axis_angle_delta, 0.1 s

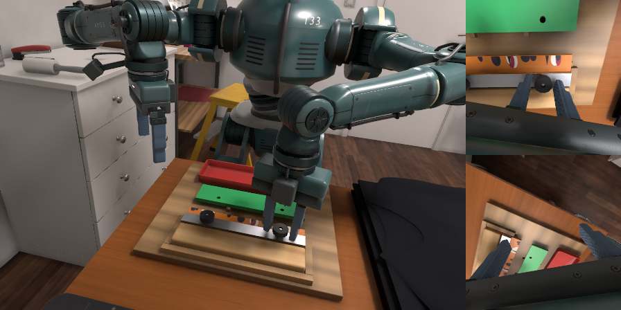R 449 -204 142, 0 1 -100, -78 -62 -1, 110. L 516 60 56, 0 0 -100, 24 97 0, 35. Base. Camera 936 34 400, -88 -14 -46, -20 98 8

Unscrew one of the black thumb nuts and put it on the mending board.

left position: 0.0 0.0 0.0; gripper: 2.3
base: 0.0 0.0 0.0
